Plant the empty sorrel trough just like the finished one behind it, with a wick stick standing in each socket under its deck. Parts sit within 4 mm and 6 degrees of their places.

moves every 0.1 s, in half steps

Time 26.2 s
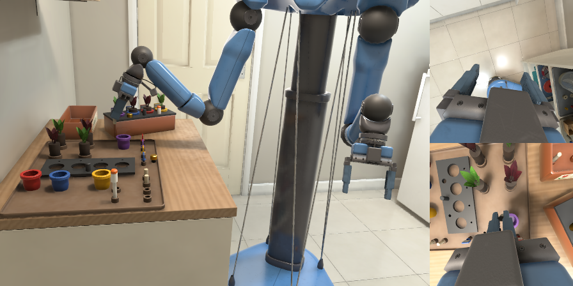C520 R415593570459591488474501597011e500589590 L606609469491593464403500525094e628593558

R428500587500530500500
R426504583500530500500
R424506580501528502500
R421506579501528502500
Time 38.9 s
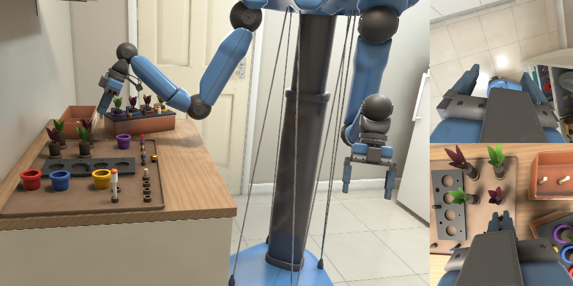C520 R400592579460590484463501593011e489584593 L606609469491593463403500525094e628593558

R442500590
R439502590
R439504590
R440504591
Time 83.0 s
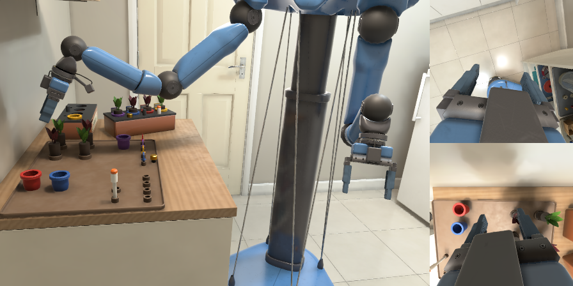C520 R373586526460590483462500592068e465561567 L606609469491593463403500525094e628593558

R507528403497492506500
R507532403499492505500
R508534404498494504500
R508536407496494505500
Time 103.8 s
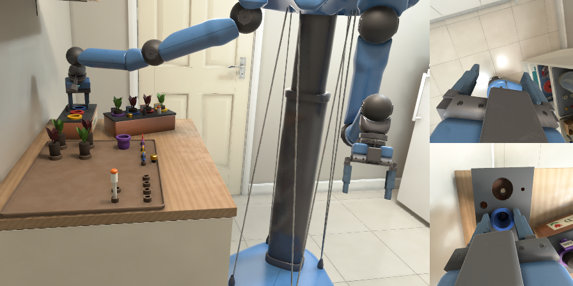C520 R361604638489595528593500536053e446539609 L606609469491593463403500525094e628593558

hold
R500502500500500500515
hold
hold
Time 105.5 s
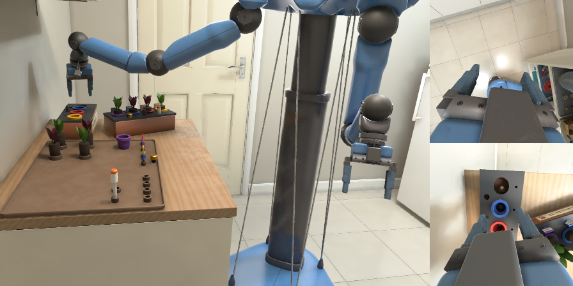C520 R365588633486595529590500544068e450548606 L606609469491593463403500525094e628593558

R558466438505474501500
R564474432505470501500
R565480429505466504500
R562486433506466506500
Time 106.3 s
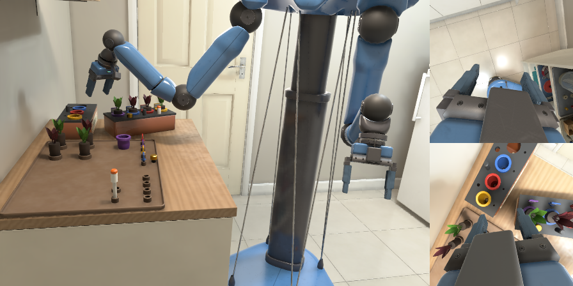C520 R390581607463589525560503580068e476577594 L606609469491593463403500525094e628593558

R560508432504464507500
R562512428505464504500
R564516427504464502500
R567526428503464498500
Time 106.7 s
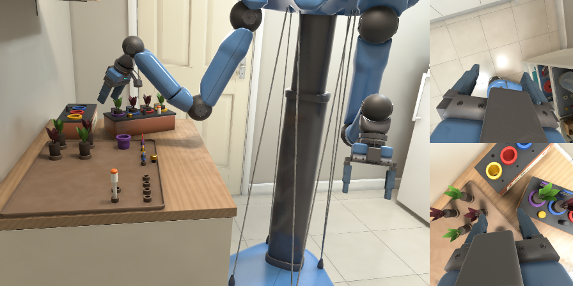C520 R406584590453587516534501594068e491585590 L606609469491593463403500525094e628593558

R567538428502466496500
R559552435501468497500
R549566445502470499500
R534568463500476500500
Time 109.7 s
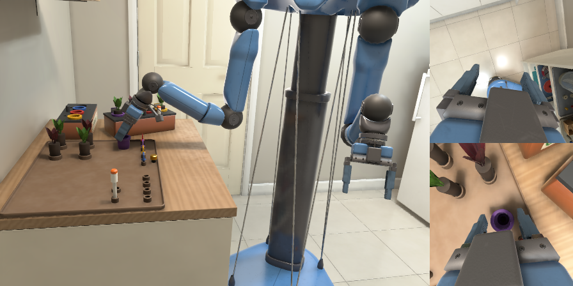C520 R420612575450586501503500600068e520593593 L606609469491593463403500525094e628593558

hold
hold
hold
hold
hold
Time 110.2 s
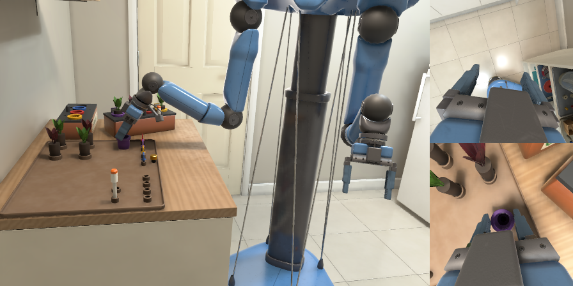C520 R420612575450586501503500600053e520593593 L606609469491593463403500525094e628593558

R500496500
R500486500
R498468504
R493450511500502500500
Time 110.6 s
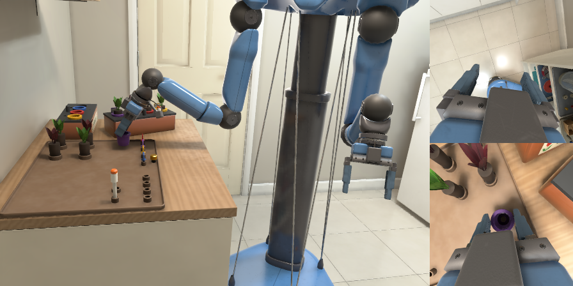C520 R420607575450586501503500600053e519593593 L606609469491593463403500525094e628593558

R482438525
R466430541500506500500
R455432554500508500500
R449438563502506499500
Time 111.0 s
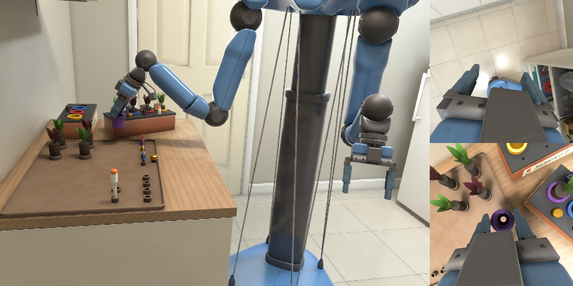C520 R412593585450587503507500600053e506591592 L606609469491593463403500525094e628593558

R445444568502506499500
R444448570500508500500
R442454571500510500500
R442460574500510500500
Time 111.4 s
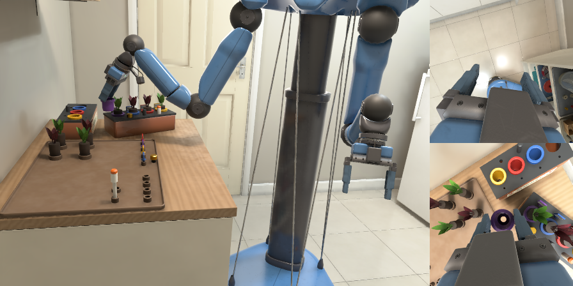C520 R399582600451587507513500599052e489585595 L606609469491593463403500525094e628593558

R440466575501508502500
R438474576501508502500
R437482579500510500500
R436490580500510500500
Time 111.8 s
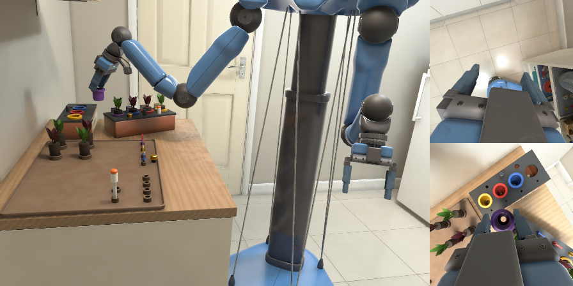C520 R385577618452587510520500598052e476577602 L606609469491593463403500525094e628593558

R436500580501508502500
R437510579501508502500
R438518576501508502500
R438522576501508502500
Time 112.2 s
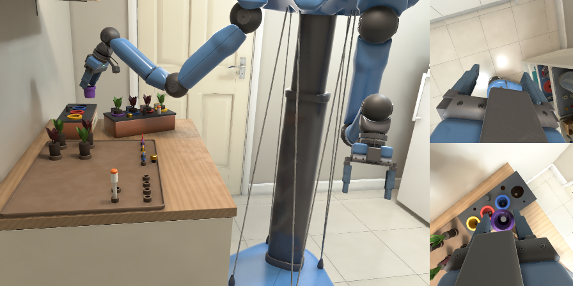C520 R371580635452587513526500597052e468569610 L606609469491593463403500525094e628593558

R438526576500508500500
R441530572500506500500
R451534562501504502500
R463536547501504502500
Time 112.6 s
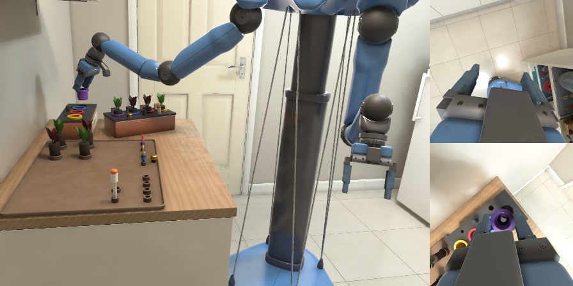C520 R359587650453587515530500595052e460559617 L606609469491593463403500525094e628593558

R475532529501504502500
R487526513
R497516502
R500508500
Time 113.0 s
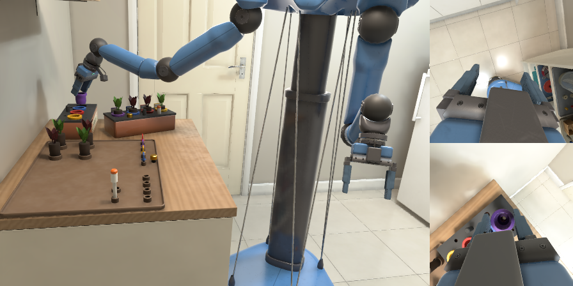C520 R356592653453587516532500595052e458556619 L606609469491593463403500525094e628593558

hold
hold
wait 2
R502504499
R502510499
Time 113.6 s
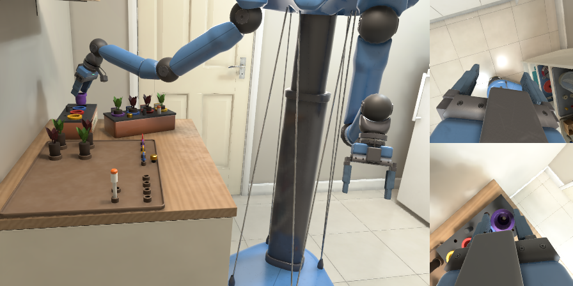C520 R356592653453587516531500595052e458556619 L606609469491593463403500525094e628593558

R500522500
R500532500
R500534500
R500530500
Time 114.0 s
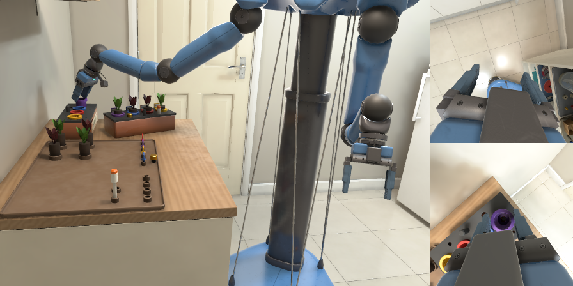C520 R356598653453587516531500595052e459557618 L606609469491593463403500525094e628593558

R500526500
R501520502
R501512502
R500508500
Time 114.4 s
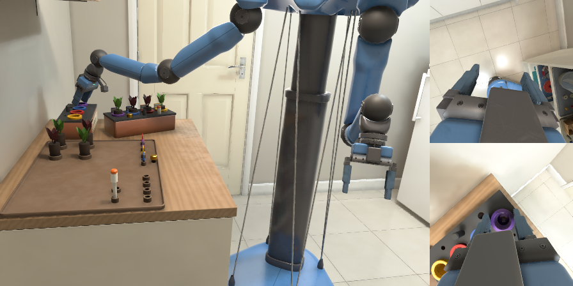C520 R356603653453587516531500595052e459557618 L606609469491593463403500525094e628593558

hold
R502502499
hold
hold
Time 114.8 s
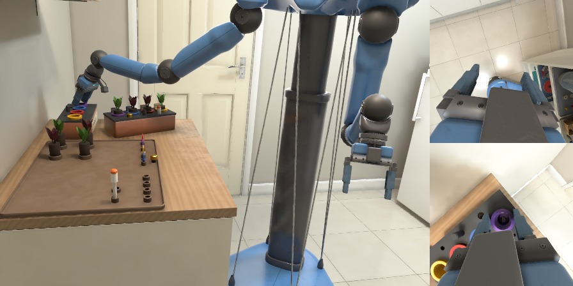C520 R356603653452586516532500595052e459558618 L606609469491593463403500525094e628593558

hold
R500502500500500500510
R500502500500500500509
hold
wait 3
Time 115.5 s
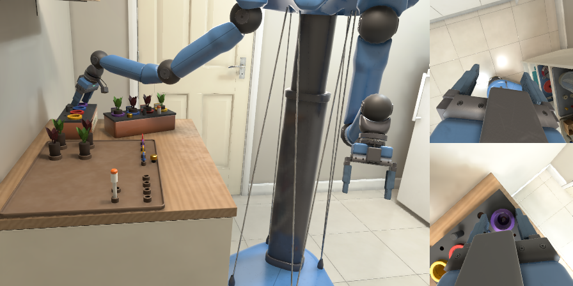C520 R356604653453587516532500595061e460558618 L606609469491593463403500525094e628593558

R500496500
R500492500
R500488500
R500482500
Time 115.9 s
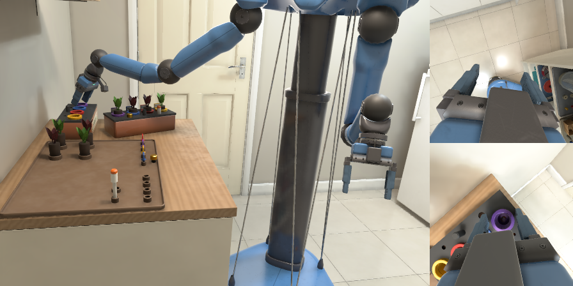C520 R356602653453587516532500595061e459557618 L606609469491593463403500525094e628593558

R504474491
R512464477499496498500
R521464453499494498500
R532470428500492500500
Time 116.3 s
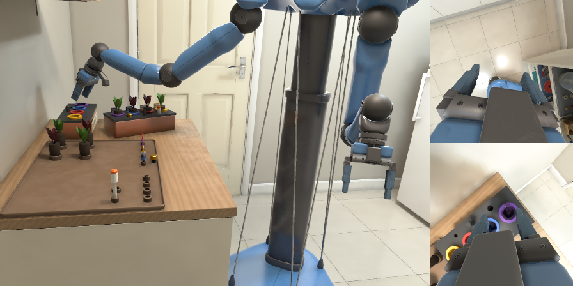C520 R359595645452587514529500596061e461560616 L606609469491593463403500525094e628593558

R539478409500490500500
R543484405501490497500
R544488402501490497500
R542488403499488498500
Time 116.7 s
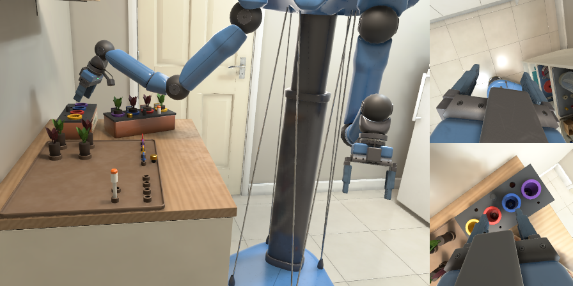C520 R368592627452587511522499598061e469570607 L606609469491593463403500525094e628593558

R542488403499486498500
R544488402499486498500
R543490400499486498500
R543490400499486498500
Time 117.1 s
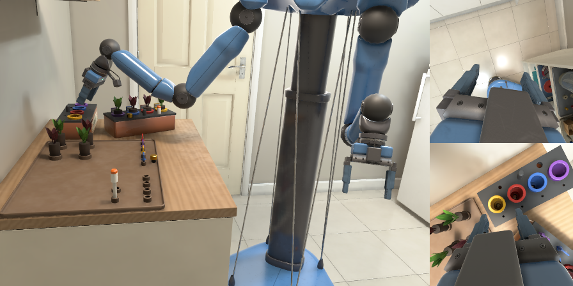C520 R379589603452588505511500599061e476577598 L606609469491593463403500525094e628593558

R543490400499486498500
R544490402498486497500
R542492403501484497500
R542494403501484497500
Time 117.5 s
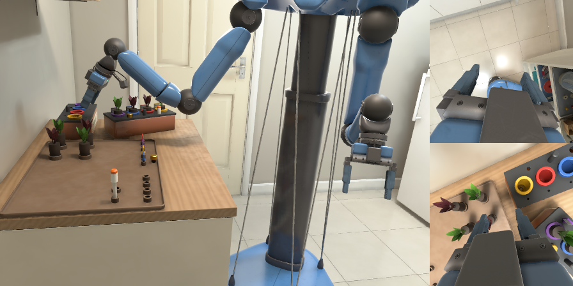C520 R389587581453588500499499600061e481580590 L606609469491593463403500525094e628593558

R543494400499484498500
R544494402499484498500
R544496402499484498500
R544498402499484498500
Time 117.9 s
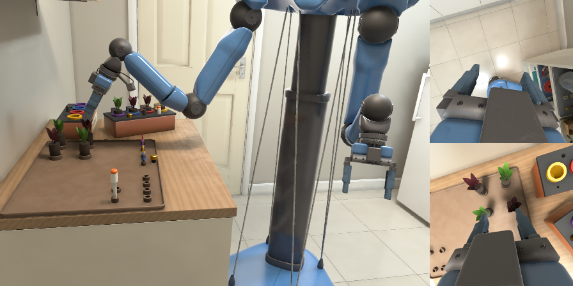C520 R399586560454589494487500599061e486582583 L606609469491593463403500525094e628593558

R544498402499484498500
R544498402501484497500
R544500402501484497500
R542500403499484498500
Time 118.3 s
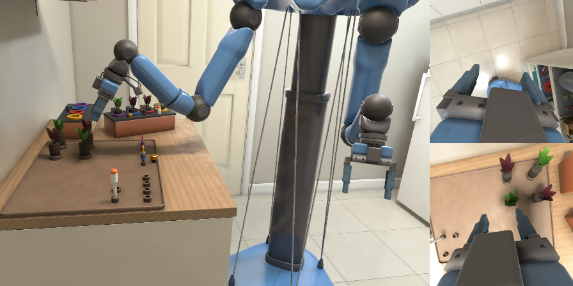C520 R409586538456589490476499597061e489582575 L606609469491593463403500525094e628593558

R543502405499486498500
R545504404499486498500
R544504402499486498500
R544504402499486498500
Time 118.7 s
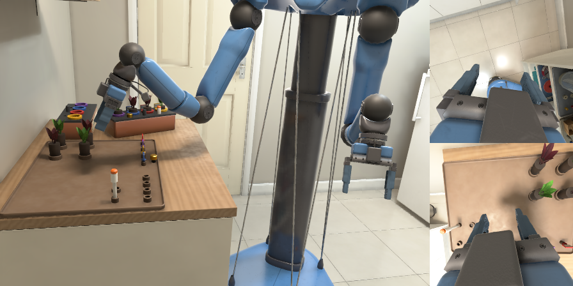C520 R419586517459590485466500594061e493581567 L606609469491593463403500525094e628593558

R545504404499486498500
R543506405501486497500
R543506405501486497500
R543504405499488498500
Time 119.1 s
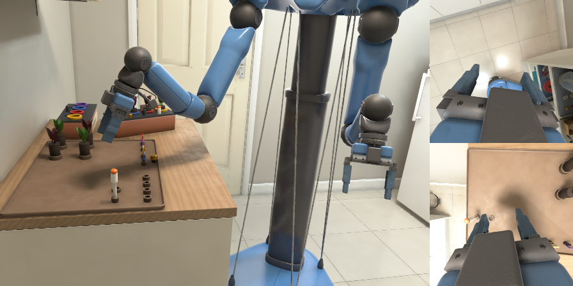C520 R429588495462591482456500590061e495579558 L606609469491593463403500525094e628593558

R543506405499488498500
R544508406500490500500
R539514417500492500500
R531522435499492498500
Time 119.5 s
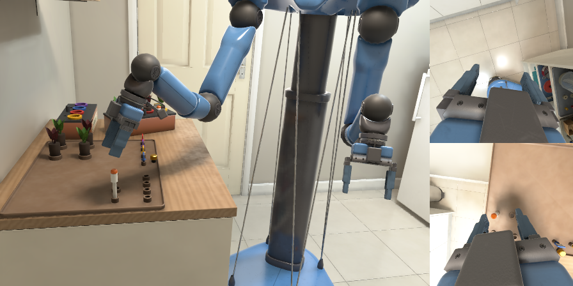C520 R438591476464591479450500587061e498574549 L606609469491593463403500525094e628593558

R518524457
R508522479498496501500
R503514494
R502506499
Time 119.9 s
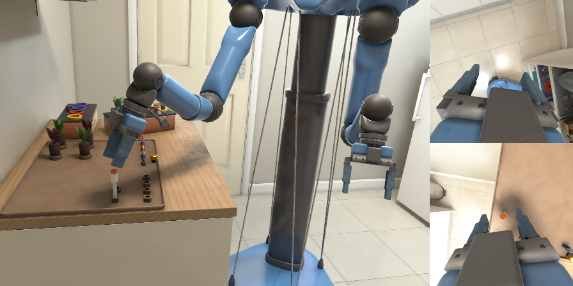C520 R440595472464591478448500585061e499574547 L606609469491593464403500525094e628593558

hold
hold
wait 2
R499500503500500500472
hold
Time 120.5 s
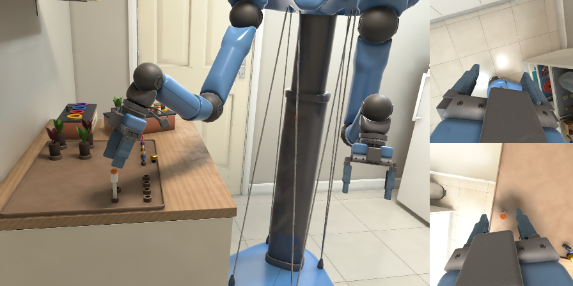C520 R440595472464591478448500585061e499574547 L606609469491593463403500525094e628593558

hold
hold
hold
hold
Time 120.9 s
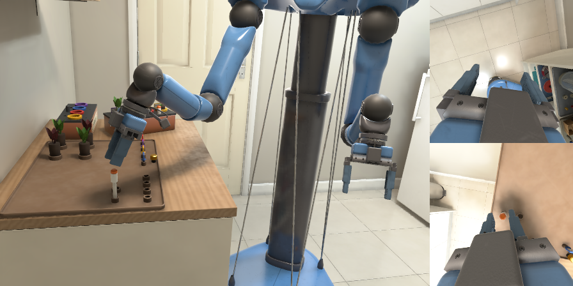C520 R440595472464591478448500585033e499574547 L606609469491593463403500525094e628593558

R500506500
R501518502
R501532502
R501544502
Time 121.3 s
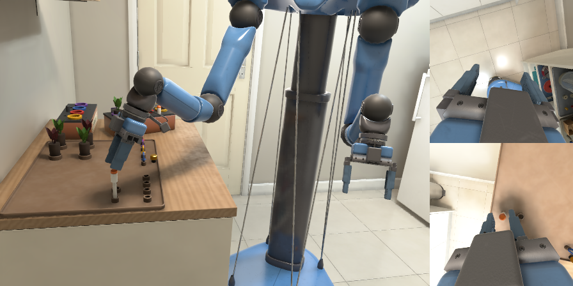C520 R440599472464591478448500585033e500575548 L606609469491593463403500525094e628593558

R501542502
R501530502
R500516500
hold
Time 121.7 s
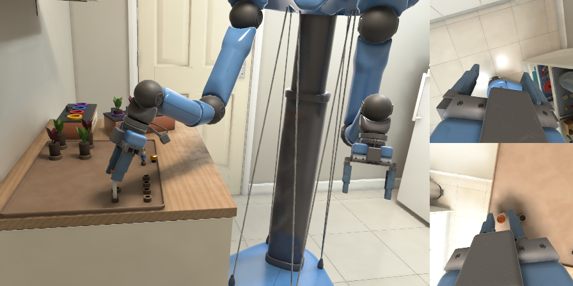C520 R440606472464591478448500585033e501577550 L606609469491593463403500525094e628593558

hold
hold
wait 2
R500500500502500499480
hold
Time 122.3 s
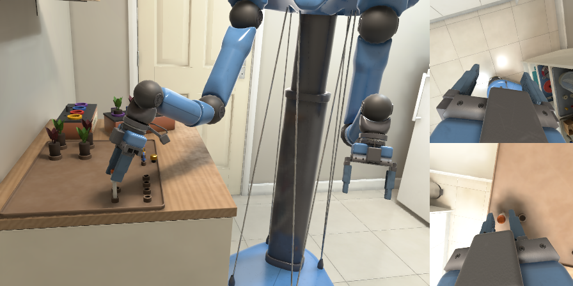C520 R440606472464591478448500585033e501576550 L606609469491593463403500525094e628593558

hold
hold
hold
hold
R501496502
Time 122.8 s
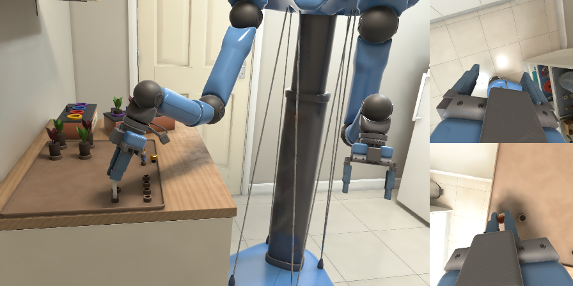C520 R440606472464591478448500585016e501576550 L606609469491593463403500525094e628593558

R501490502500500500496
R500482500
R498474501
R498460504500502500500
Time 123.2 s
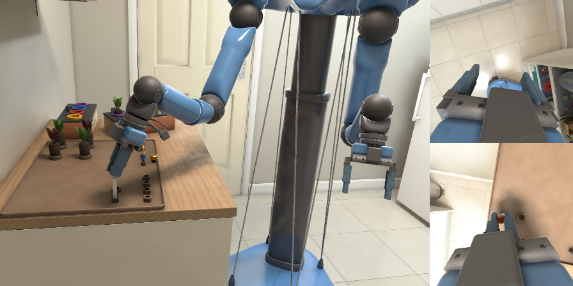C520 R440603472464591478448500585016e500576549 L606609469491593463403500525094e628593558

R495440508
R487422522500504500500
R477414539500504500500
R465420558500504500500
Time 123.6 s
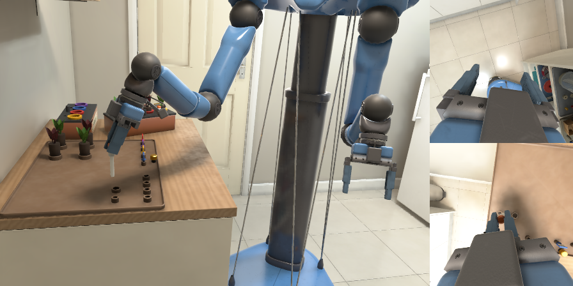C520 R437587477464591479450500586016e497573547 L606609469491593464403500525094e628593558

R455434573498506501500
R448450584498506504500
R444464589497506506500
R443474592495506508500
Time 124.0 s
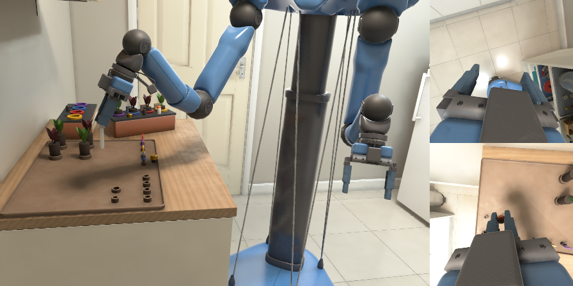C520 R426575494461589478453501588016e490573553 L606609469491593464403500525094e628593558

R444480594497506506500
R442486595499508505500
R442490595498508504500
R442494595499508503500
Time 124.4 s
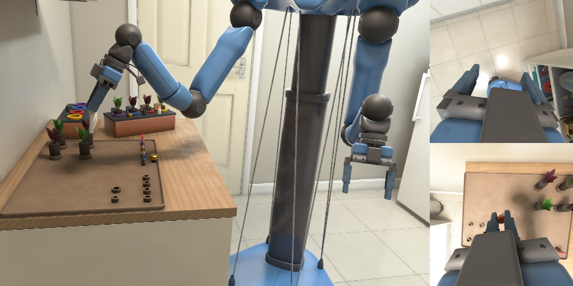C520 R413571515456587478458502591016e485576563 L606609469491593464403500525094e628593558

R443496596501508502500
R443496596503508501500
R445498595502508499500
R446500597503508498500
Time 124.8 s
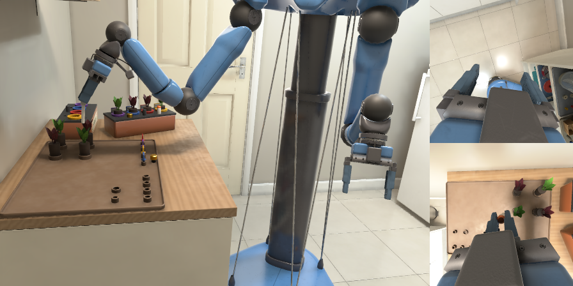C520 R400571536455587481463501593016e479575572 L606609469491593463403500525094e628593558

R445502595504508495500
R443504596503510494500
R446508597503508494500
R446508597503508494500
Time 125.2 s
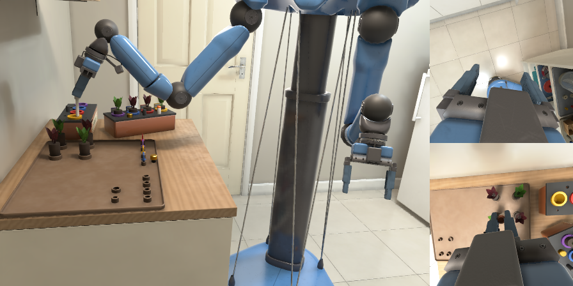C520 R388572557458590486469500595016e471572581 L606609469491593464403500525094e628593558

R445510595501508495500
R445510595501506497500
R445512595502506499500
R445512595500506500500
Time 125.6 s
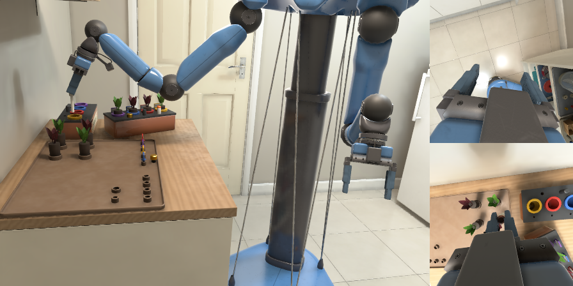C520 R377574576460591489473500596016e464567590 L606609469491593463403500525094e628593558

R445512595501506502500
R446514593501506502500
R446516593501506502500
R451520582501506502500
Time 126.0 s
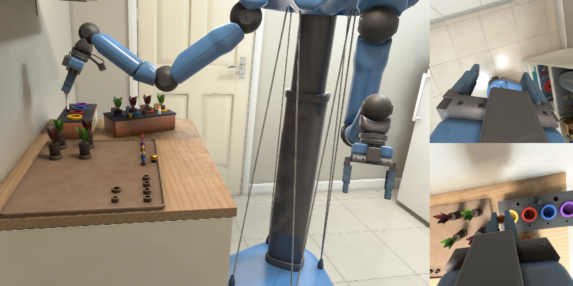C520 R364578596460591491477500597016e458560600 L606609469491593463403500525094e628593558

R460524566
R474526543
R487524522500502500500
R495516508
